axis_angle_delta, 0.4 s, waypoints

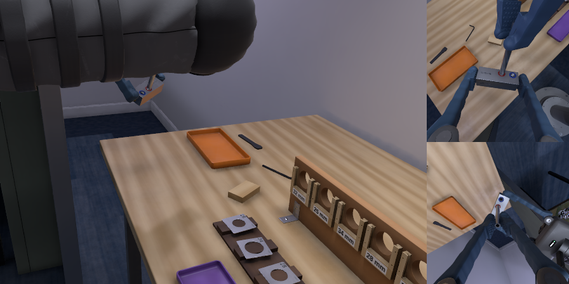R 604 -40 301, 3 47 -88, -77 58 28, 8. L 606 14 231, 29 -54 -79, -95 -26 -18, 79. Camera 91 -671 471, 67 62 -40, 69 -72 4

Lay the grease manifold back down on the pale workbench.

right position: 0.0 -0.1 0.1; rotation: -0.04 -0.47 0.88 49.2; gripper: 0.0
left position: 0.0 0.0 0.0; rotation: -0.91 -0.22 -0.35 0.1; gripper: 6.9
